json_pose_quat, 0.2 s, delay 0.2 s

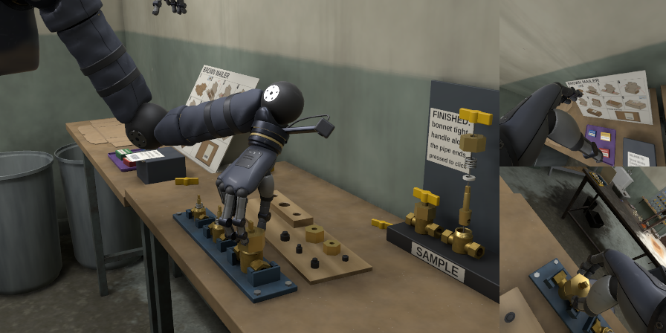R 83 -604 84, 1 0 -100, -97 24 -1, 36, tips 14 21 124, 23 72 125, 6 72 125, -10 43 56, -22 42 51. L 581 -93 427, 0 0 -100, -100 0 0, 96, tips 15 12 123, 21 -106 124, 4 -106 125, -13 -107 122, -28 -104 102. Base. Camera -624 -999 448, 83 47 -30, 48 -88 -3
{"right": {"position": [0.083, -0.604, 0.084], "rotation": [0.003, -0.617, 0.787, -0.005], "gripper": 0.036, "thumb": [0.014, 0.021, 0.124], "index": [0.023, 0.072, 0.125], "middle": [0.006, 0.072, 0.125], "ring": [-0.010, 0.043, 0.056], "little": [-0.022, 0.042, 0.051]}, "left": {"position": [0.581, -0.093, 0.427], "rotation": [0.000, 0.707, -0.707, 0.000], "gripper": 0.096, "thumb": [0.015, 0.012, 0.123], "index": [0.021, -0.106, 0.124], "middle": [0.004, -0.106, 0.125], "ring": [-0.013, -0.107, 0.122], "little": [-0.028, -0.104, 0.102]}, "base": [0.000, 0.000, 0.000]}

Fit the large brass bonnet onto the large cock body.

{"right": {"position": [0.082, -0.603, 0.082], "rotation": [0.001, -0.219, 0.976, -0.003], "gripper": 0.022, "thumb": [0.017, 0.042, 0.119], "index": [0.022, 0.062, 0.123], "middle": [0.005, 0.062, 0.122], "little": [-0.021, 0.042, 0.051]}, "left": {"position": [0.580, -0.094, 0.427]}}
